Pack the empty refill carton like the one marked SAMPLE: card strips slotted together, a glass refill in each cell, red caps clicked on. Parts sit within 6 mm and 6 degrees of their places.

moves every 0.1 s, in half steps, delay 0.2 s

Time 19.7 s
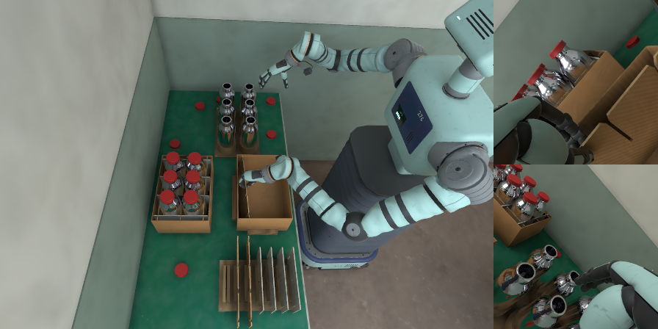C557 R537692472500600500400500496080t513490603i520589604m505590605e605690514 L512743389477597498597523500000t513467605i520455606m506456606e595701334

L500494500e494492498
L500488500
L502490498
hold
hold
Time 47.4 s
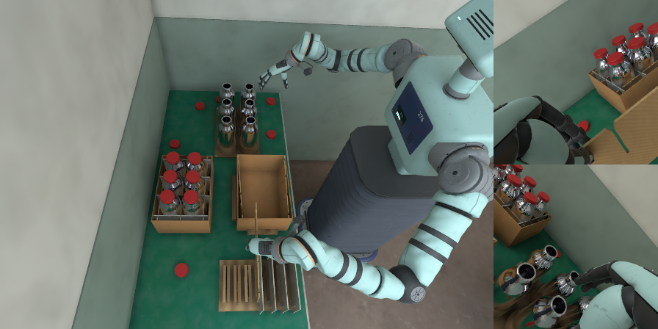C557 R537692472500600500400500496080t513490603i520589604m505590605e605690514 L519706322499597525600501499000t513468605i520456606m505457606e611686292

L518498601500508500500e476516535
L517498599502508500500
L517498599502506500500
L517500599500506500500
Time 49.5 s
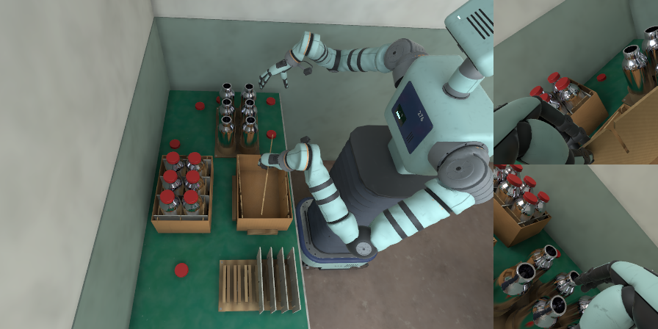C557 R537692472500600500400500496080t513490603i520589604m505590605e605690514 L530707389503597525599501483000t513468605i520456606m505457606e594695320

R497504478488500499500t500505501i500492501m500494500e495520480 L498514502498502506500
R492512456476500499500t500511501i500486501m500489500 L496532504495504512500
R491518443470500500500t500512501i500486501m500488500 L498542500
R490518435466500500500t500512500i500489500m500488500 L502546498500498504500
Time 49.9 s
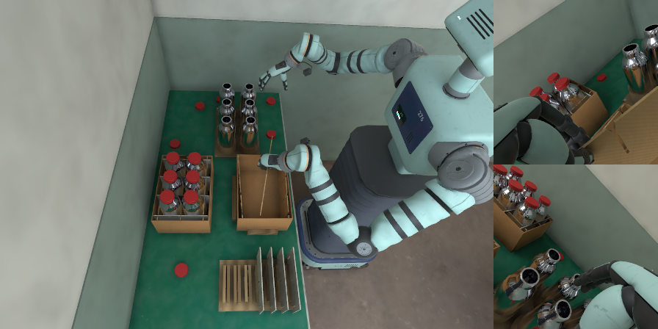C557 R536693469501600493400500496080t513492604i520584605m505587605e605692512 L529710390501597524598504482000t513468605i520456606m505457606e594695320

R490520433466500500500t500511500i500489500m500488500 L504552498500488502500
R490520435464500500500t500512500i500489500m500488500e507542446 L504556498500482500500
R488520435464500500500t500512500i500489500m500488500e509542442 L502558500500480500500
R488522435464502500500t500511500i500488500m500488500e513538445 L502558498500480502500
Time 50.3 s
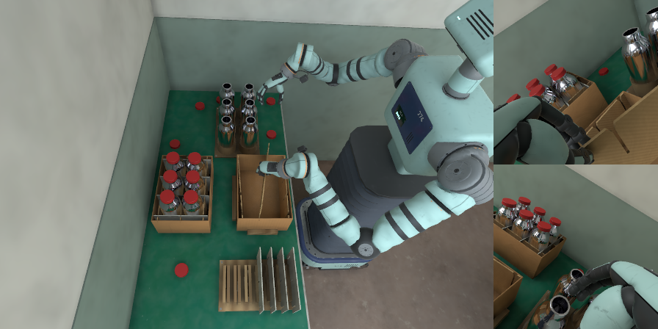C557 R533698454501595468400500496050t513507605i520568606m505571605e605700504 L529721389497597523599506487000t513468605i520456606m505457606e599700321

R489526439464502500500t500510500i500487500m500488500e519536447 L504558500500484502500
R491530445466500500500t500510500i500494500m500488500e525536449 L502554500500490500500
R495538454472500500500t500510500i500494500m500494500 L502544500
R496548464480500501500t500504500m500495500 L502532498
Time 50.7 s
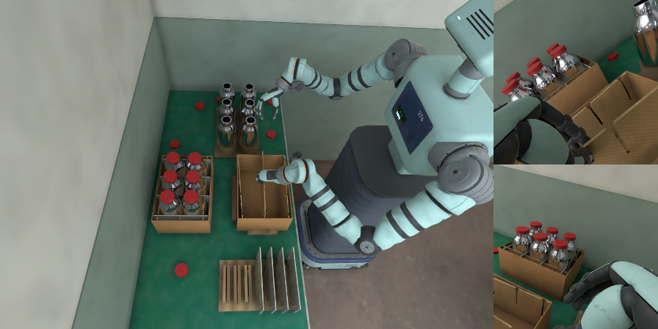C557 R530704439502582443400500497023t513520605i520554606m505557606e608708491 L529735390494597523600506500000t513468605i520456606m505457606e604706325

R497556476488500501500t500505500 L502516498
R499560486t500504499i500496499m500497499
R502552494t501511497i499494498m500494498
R502540498t500501500i500500499m500499500
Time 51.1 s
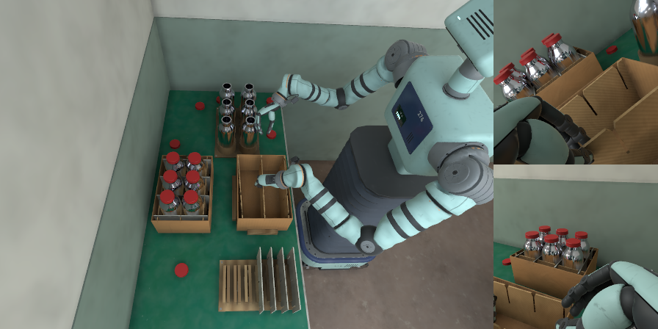C557 R529715432502574433400500496010t513527605i520550606m505550606e614714483 L529742389494597523600506501000t513468605i520456606m505457606e606708326

R502522500i500502500
Rm500503501
hold
Rm500501500
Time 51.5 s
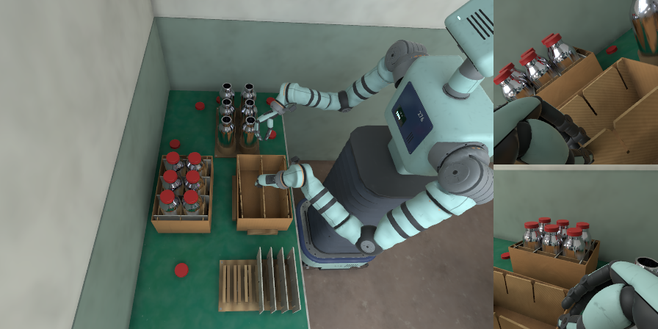C557 R529723431502574433400500496005t513530604i520549605m505548605e618716481 L529742389494597523600506501000t513468605i520456606m505457606e606708326

hold
hold
R502494500
R504492500
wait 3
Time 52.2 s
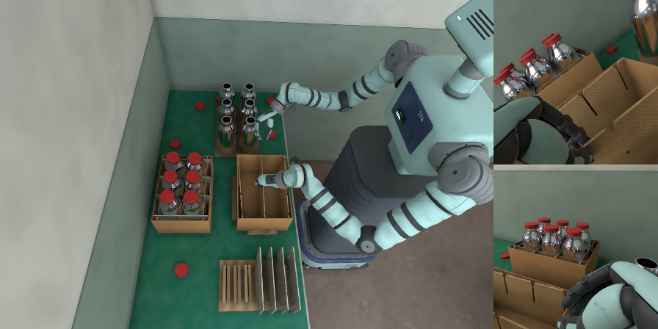C557 R529722432502574433400499497008t513529605i520549605m505550605e618716482 L529742389494597523600506501000t513468605i520456606m505457606e606708326

R501510482 L504500500500498502500
R502524464 L504504500500496504500
R503534450e499504478
R501540442e495502484 L502502500
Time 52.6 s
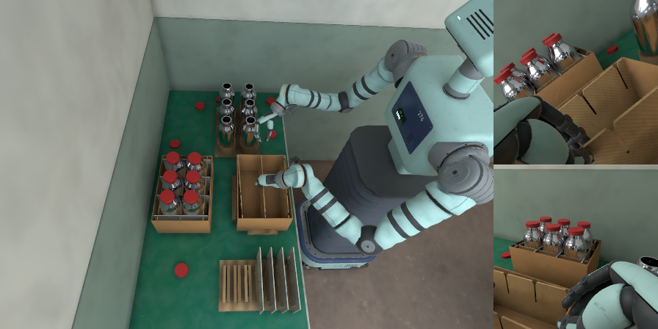C557 R529724429502574433400499497008t513529605i520549605m505550605e618717480 L529742389493597522600507502000t513468605i520456606m505457606e607708326

R501540444e490498493
R501538454e490498493
R502532470e494498494
R503524482e496498500
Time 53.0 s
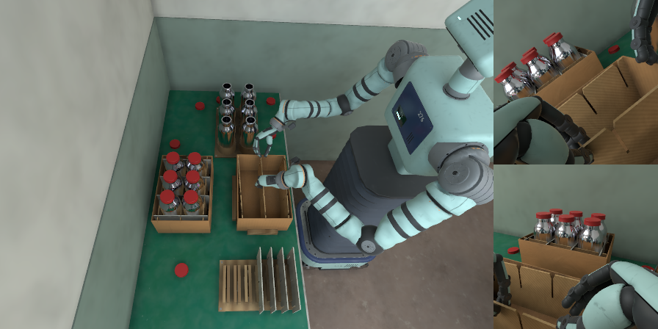C557 R529734417502574433400500496008t513529605i520549605m505550605e618717477 L529743389492597522600508503000t513468604i520456606m505457606e607708326

R503520488502500500500e494498504
R503522490e494498506
R502520492
R502518496
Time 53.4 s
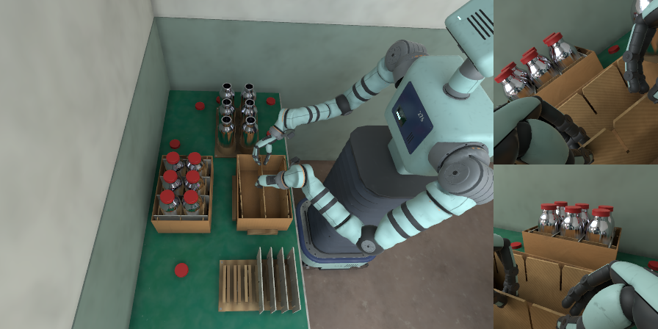C557 R529740413502575434400500496008t513529605i520549605m505550605e617717477 L529743389492597522600508502000t513468604i520456606m505457606e607708326

R502510498
hold
hold
Lt501495499i499503499m500503499
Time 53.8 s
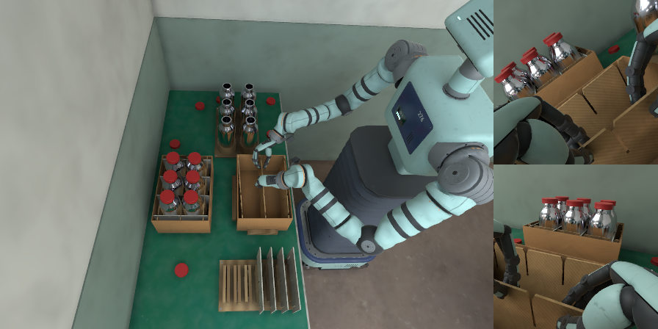C557 R529744412502575434400500497008t513529605i520549605m505550605e617717477 L529743389492597522600507502000t513469605i520456606m505457606e607708326

Lt500498500i500501500m500501500
Lt500501500i500499500m500499500
Lt500501500i500499500m500499500
Lt500502500i500498500m500498500
L502498500t500502500i500497500m500497500
Lt500506500i500493500m500493500
Li500492499m500492499
Lt500503500
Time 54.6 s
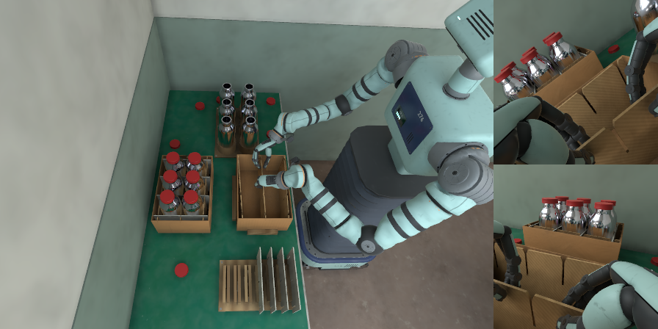C557 R529744412502575434400500497008t513529605i520549605m505550605e617717477 L529743389492597522600507502004t513471605i520454606m505454606e607708326

hold
hold
hold
hold
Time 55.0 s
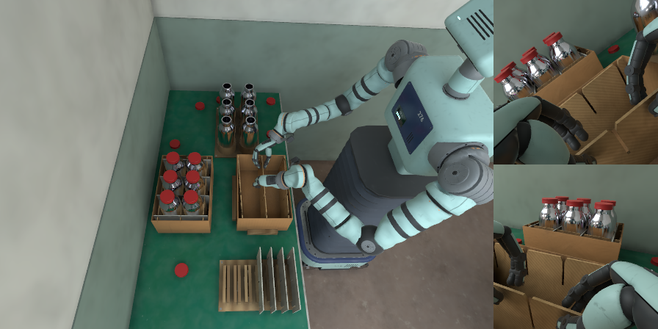C557 R529744412502575434400500497008t513529605i520549605m505550605e617717477 L529743389492597522600507502016t513475605i520447605m505447605e607708326

hold
L502472498
L502448492
L500448462498500500500
L498460428494500498500
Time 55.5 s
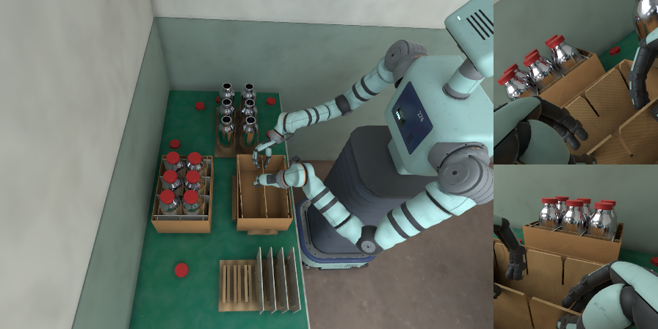C557 R529744412502575434400500497008t513529605i520549605m505550605e617717477 L529739389492597523600508502016t513475605i520446605m505447605e607708326

L497476408492500498500
L498490398492500498500
L498494398492500498500
L498494400490500497500
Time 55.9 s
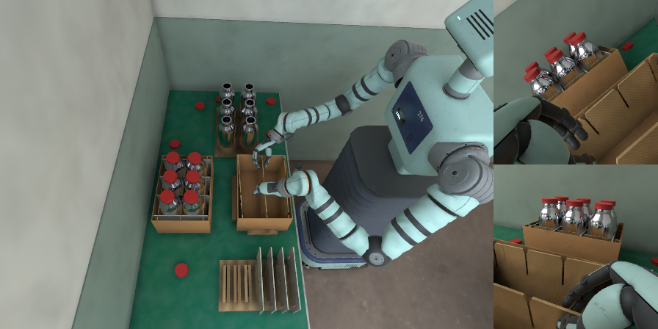C557 R529744412502575434400500497008t513529605i520549605m505550605e617717477 L528732372493598518600506502016t513475605i520446605m505447605e608705317

L498494400490498495500
L498494400492498496500
L498494400492500498500e517462445
L498494398490500497500
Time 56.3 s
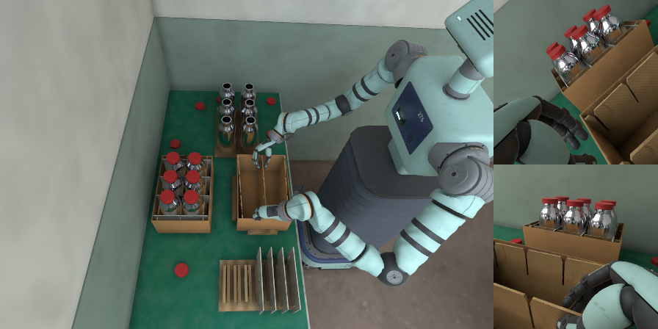C557 R529744412502575434400500497008t513529605i520549605m505550605e617717477 L528732349496599512600504502016t513475605i520446605m505447605e613700303

L498492398490498497500
L498494400492498498500
L497496404492500498500
L497502412490500497500
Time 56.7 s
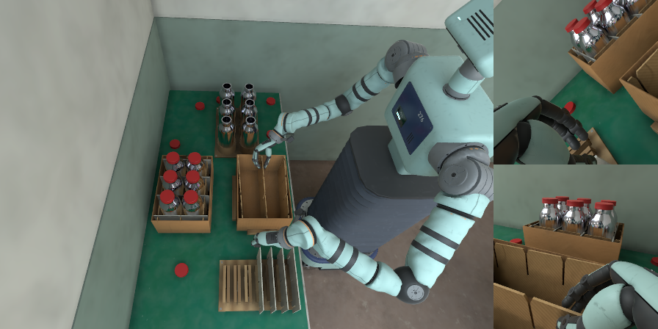C557 R529744412502575434400500497008t513529605i520549605m505550605e617717477 L527731326498600505600502503016t513475605i520446605m505447605e617692292

L499514442
L501524474
L500516492
hold
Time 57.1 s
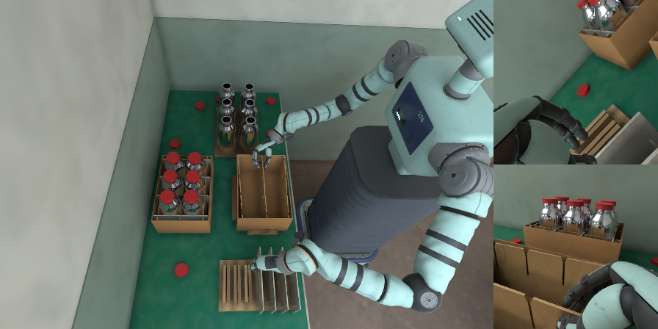C557 R529744412502575434400500497008t513529605i520549605m505550605e617717477 L526734310499600501600501503016t513475605i520446605m505447605e620687286

hold
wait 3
L502496504
hold
L502496504
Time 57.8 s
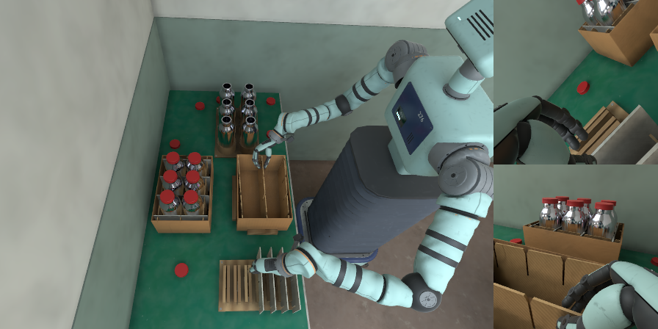C557 R529744412502575434400500497008t513529605i520549605m505550605e617717477 L526735309499600501600501503016t513475605i520446605m505447605e620687287

hold
hold
hold
L502510502498498500500
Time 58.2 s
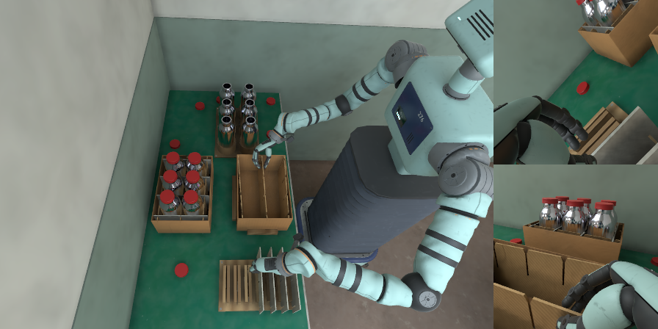C557 R529744412502575434400500497008t513529605i520549605m505550605e617717477 L526735309499600501600501503016t513475605i520446605m505447605e620687287

L502522502498498498500
L502522500
L502518500
L502510502
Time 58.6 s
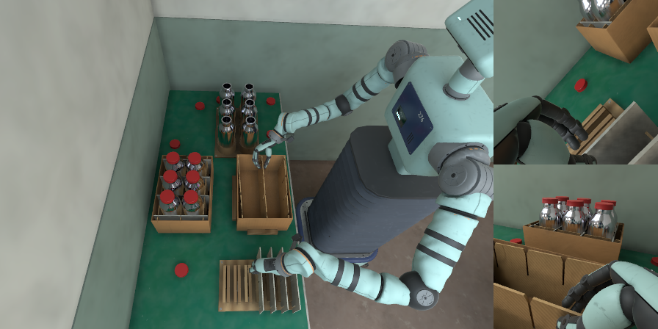C557 R529744412502575434400500497008t513529605i520549605m505550605e617717477 L526739309500600500600500504016t513475605i520446605m505447605e620689288

hold
hold
Lt500495499i500501500m500502500
Lt500493499i500504500m500505500
Lt500494500
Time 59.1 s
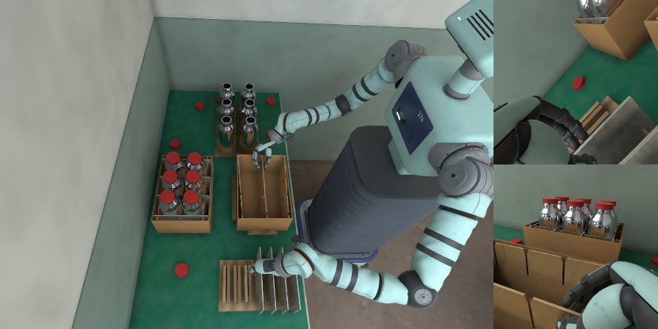C557 R529744412502575434400500497008t513529605i520549605m505550605e617717477 L526741309500600500600500504016t513475605i520446605m505447605e620690289

Lt500496500i500504500m500505500
Lt500497500i500504500m500505500
Lt500496500i500504500m500505500
Lt500496500i500504500m500505500
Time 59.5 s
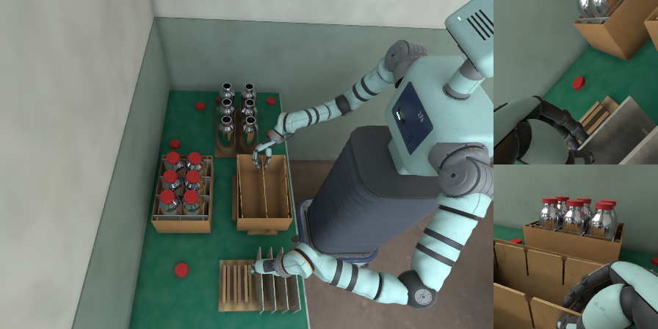C557 R529744412502575434400500497008t513529605i520549605m505550605e617717477 L526741309500600500600500504004t513468604i520450605m505452605e620690289

Lt500501500i500504500m500500499
Li500504500
Lt500495499i499500500m500503499
Lt501490497i499501499m500505499
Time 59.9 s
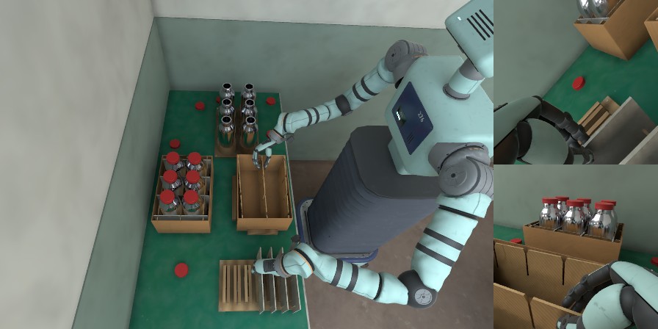C557 R529744412502575434400500497008t513529605i520549605m505550605e617717477 L526741309500600500600500504001t513468605i520455605m505454606e620690289

hold
hold
Lt500493498i500502499
hold
Lm499505498
